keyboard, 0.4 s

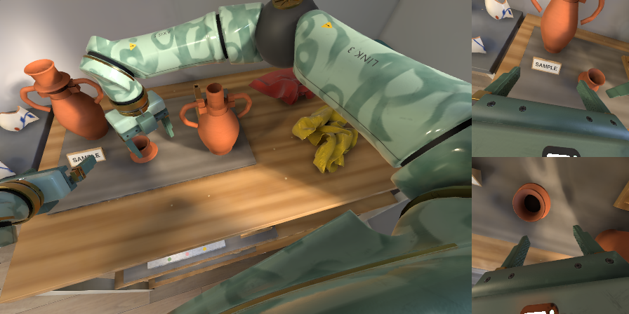R -209 408 314, 0 100 -1, 70 0 71, 84. L -384 382 223, -23 57 79, 96 0 28, 110. Base. Camera 491, 0 84 55, 100 0 0

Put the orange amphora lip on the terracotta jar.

R> a33 r5 w17
